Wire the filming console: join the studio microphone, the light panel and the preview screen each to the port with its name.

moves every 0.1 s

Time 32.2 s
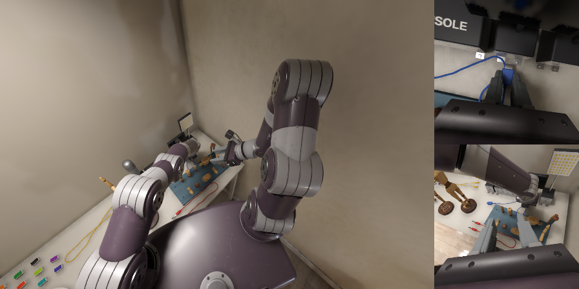C555 R491648340425563520526500597040e534544317 L447718381472593525568500574020e454621313

hold
hold
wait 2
L499498499
hold
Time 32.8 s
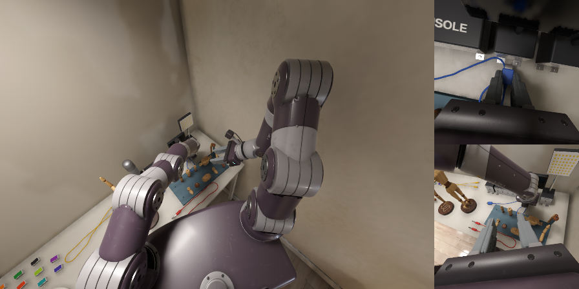C555 R491648340425563520526500597040e534544317 L447718381473593525568500573020e454620313

hold
L500499499
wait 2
L498498502500499500500
L497498504
L495499504
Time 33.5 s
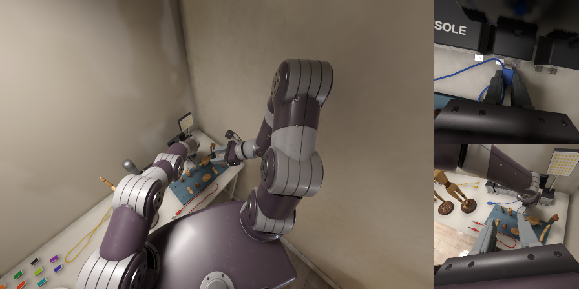C555 R491648340425563520526500597040e534544317 L447717383472593525567500574020e454621314

L495499504
L495499504
L496499503
L495499502
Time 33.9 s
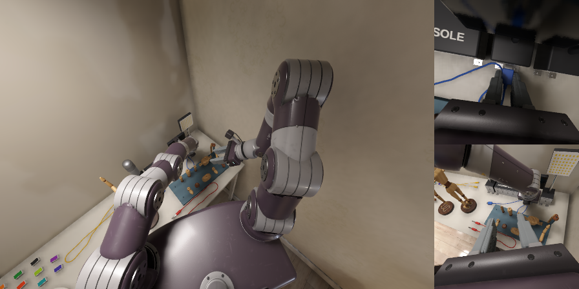C555 R491648340425563520526500597040e534544317 L445718384472593525567500574020e453622315

L495498503
hold
hold
L491498507
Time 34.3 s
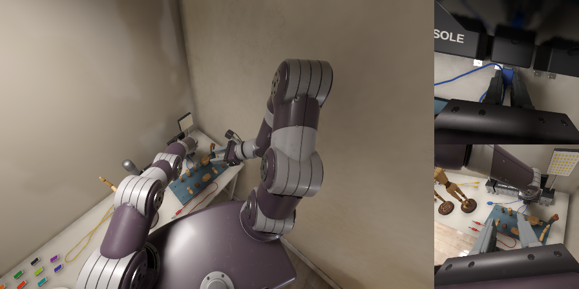C555 R491648340425563520526500597040e534544318 L444718385473593524567500574020e452623316

L487498511
L488498510
hold
hold
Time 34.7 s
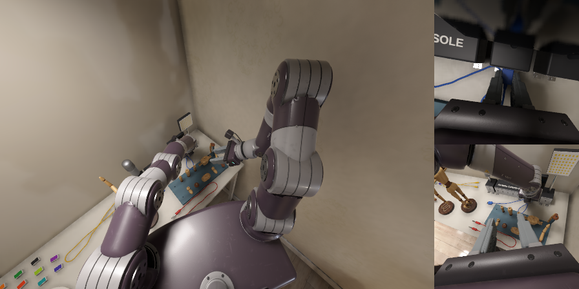C555 R490648340425563520526500597040e533544318 L442718386474594523567501574020e450624317

L490498509
L489498510
hold
hold
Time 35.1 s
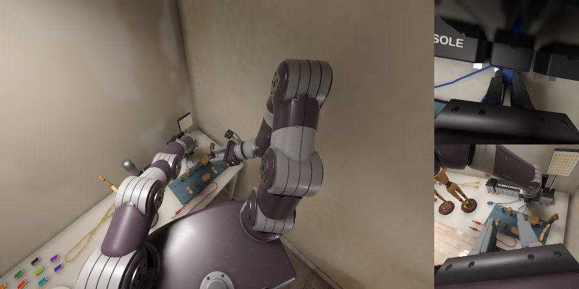C554 R490648340425563520526500597040e532544319 L442718387474594523567501574020e450624318

hold
L492498507
L495498504
L498498501
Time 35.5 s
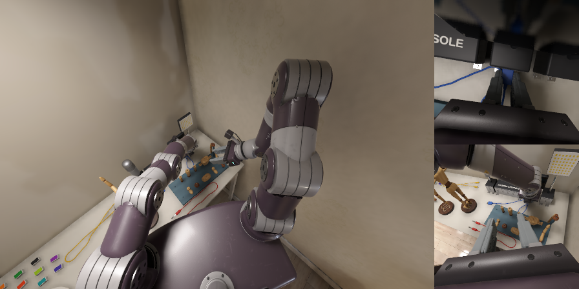C555 R491648340425563520526500597040e533544317 L443718386473593524568501574020e451623316

L500498499
hold
hold
hold
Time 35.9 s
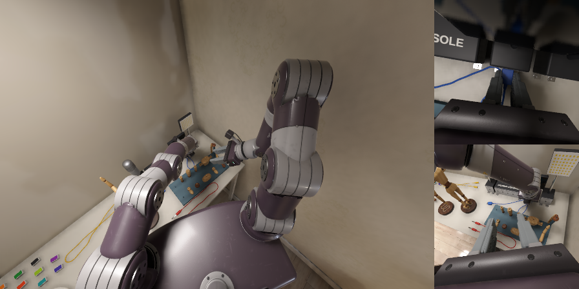C555 R491648340425563520526500597040e534544317 L444718385473593525567500574020e452623315

hold
L499497500501500500511
hold
L499498499
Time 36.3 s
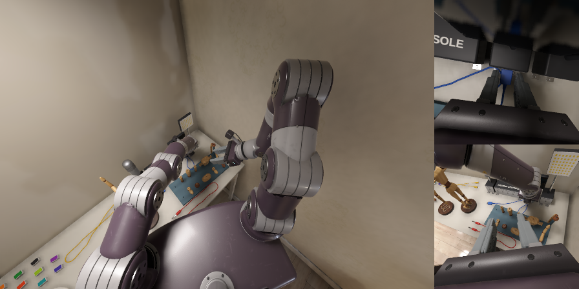C555 R491648340425563520526500597040e534544317 L444717386473593525567500574031e452623316

L499500498
L500498498
L501491497500499500500
L501484494500498500500
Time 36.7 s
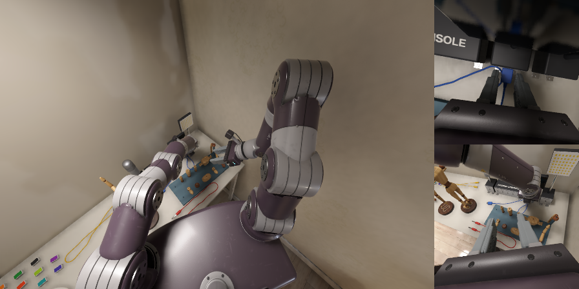C555 R491648340425563520526500597040e534544317 L444715385472593525567500575031e452621315

L498483488500493500500
L493488481500486500503
L487494474499479500500
L483499469499473500500
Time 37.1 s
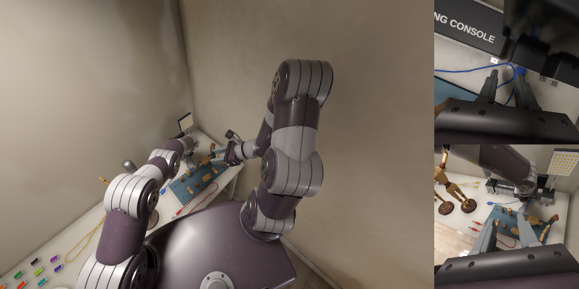C555 R491648340425563520526500597040e534544317 L440711377467593518548500588034e452614314

L481501467500470500500
L481501466500469500500
L481501465499469499500
L482501464499470499503
